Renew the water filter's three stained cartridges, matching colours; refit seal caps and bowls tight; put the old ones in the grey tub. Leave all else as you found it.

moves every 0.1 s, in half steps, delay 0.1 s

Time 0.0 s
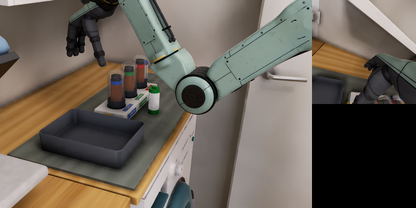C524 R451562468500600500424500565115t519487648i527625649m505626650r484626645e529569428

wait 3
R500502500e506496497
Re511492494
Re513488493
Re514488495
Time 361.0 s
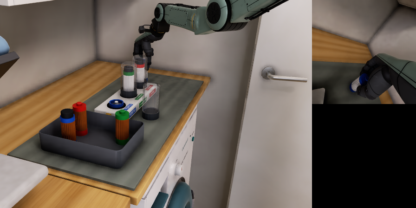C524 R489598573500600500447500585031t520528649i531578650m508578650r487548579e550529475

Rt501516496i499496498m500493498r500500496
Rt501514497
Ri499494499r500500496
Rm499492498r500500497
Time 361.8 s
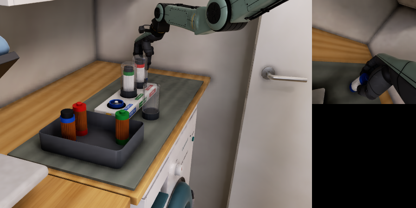C524 R489598573500600500447500585028t520531648i530579650m508578650r487549572e550529475

R500470500i499494498r500501497e500468500
R500454500i499493498e500458500
R501448499t501516496r500502498e501460499
R501452499e501460499
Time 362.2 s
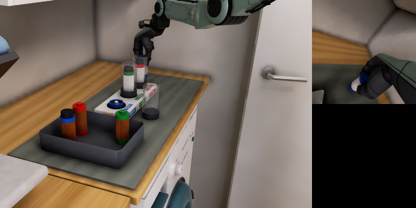C524 R488592573500600500447500585028t520531649i530578650m508578650r487550568e550523475

R500462500t501517496m500491497e500456500
R499476501e499462501
Rm499491496e499482501
Rt501518496
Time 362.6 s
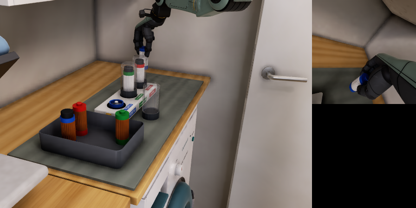C524 R489584573500600500447500585028t520531649i530578650m508578650r487552567e550514475

Ri499493498
hold
hold
R500478497500498500500
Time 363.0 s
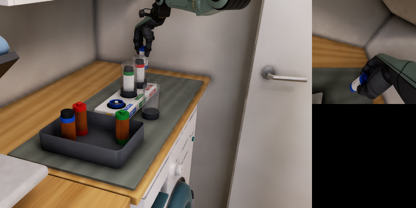C524 R489584573500600500447500585028t520531649i530578650m508578650r487552567e550514475

R500456497500496500500
R499430493500492500500
R497412483500488500500
R493406467500488500500
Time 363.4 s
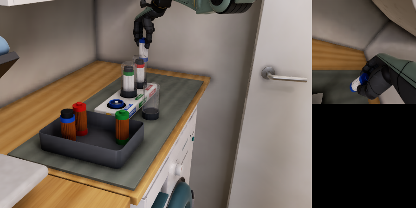C524 R488572572500600501443499582028t520531649i530578650m508578650r487552567e551517474

R489412452499488499500
R485432431499488499500
R481456412497486500500
R480478402497486500500
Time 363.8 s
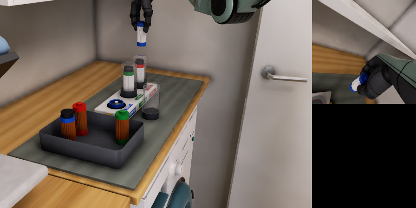C524 R486556560500600501436499577028t520531649i530578650m508578650r487552567e551523469

R479488398499488499500
R479496395497488497500
R479496395496486499500
R477496396497486500500
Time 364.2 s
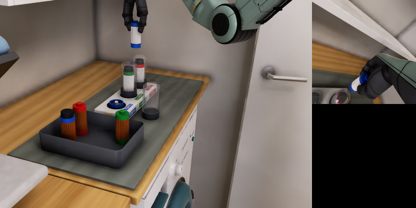C524 R481553538500600501429499571028t520531649i530578650m508578650r487552567e551533458

R477496396497486500500t500517496
R477496396496488499500
R479496395496488499500
R479498395499486499500
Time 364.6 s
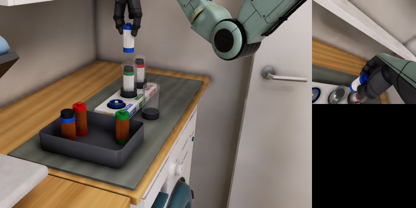C524 R476552515500600501423499564028t519531649i530578650m508578650r487552567e551541447

R479504398499486499500
R480522405497488500500
R483546414497488500500
R485572433499486499500
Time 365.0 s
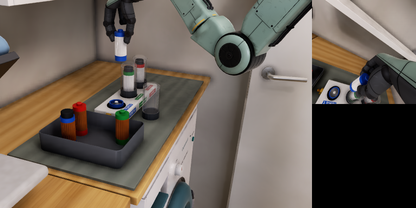C524 R472555494500600501417499556028t519531649i530578650m508578650r487552567e552547436

R491588456499486499500
R496590476499488501500
R497582489499490501500
R500562494499494501500
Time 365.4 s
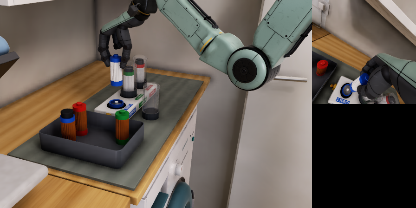C524 R470573485500600500412500548028t519531649i530578650m508578650r487552567e558552426

R500540497
R500518500
R500504500
hold
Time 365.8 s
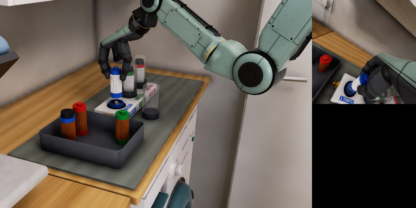C524 R470581485500600500411500547028t519531649i530578650m508578650r487552567e561554424

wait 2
R500504500500498500500
R500508500
R501510499
R501512499
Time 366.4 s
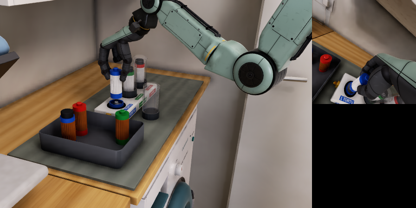C524 R470581485500600500411500546028t519531649i530578650m508578650r487552567e562554424

R500512500
R500512500
R500510500
R500510500
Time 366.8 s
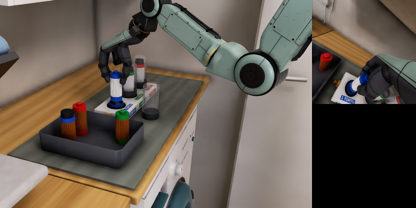C524 R470584485500600500411500546028t519531649i530578650m508578650r487552567e562554424

R500510500
R500512500
R500510500
R500510500
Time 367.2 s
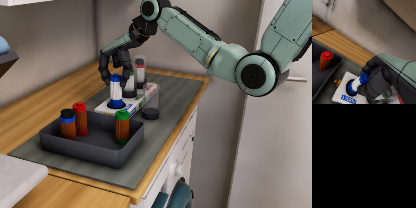C524 R470587485500600500411500546028t519531649i530578650m508578650r487552567e563555423

R500510500
R501510499t499517495
hold
R500502500
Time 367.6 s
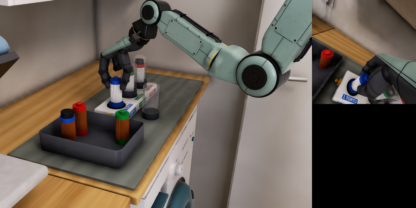C524 R470589485500600500411500546028t519531649i530578650m507578649r487552567e563555423

hold
hold
Rt500509498i500497499m500495498
Rt501500500i500500501m500499500
R500500500t500499500i500501500m500501500
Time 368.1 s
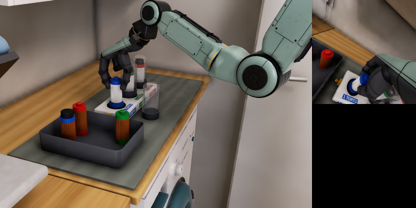C524 R470589485500600500411500546028t518531648i530578649m507578649r487552567e563555423

hold
Ri500501500m500501500
Rt500499500i500502500m500501500
Rt500496500i500506500m500506500r500500501
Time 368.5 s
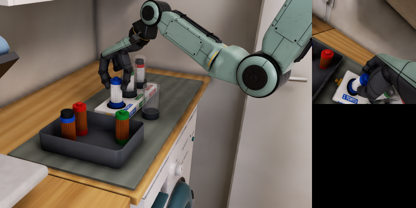C524 R470589485500600500411500546032t518529649i530580650m508579649r487552567e563555423

Rt500492500i500509500m500511500r500498505
Rt501494500m500509500r500499506
Rt501498500i500504500r500499506
Rr500499506
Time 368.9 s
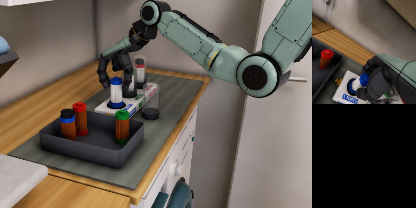C524 R470589485500600500411500546048t519522649i530589650m508590650r487551573e563555423

Rm501500500r500498505
Rr500498504
hold
R500498500
Rr500500501
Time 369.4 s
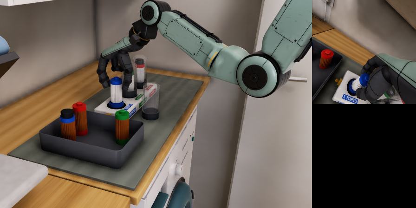C524 R470589485500600500411500546048t519523649i530589650m508590650r487548579e563555423

R500490500
R500474500
R497452497
R496430490500498500500
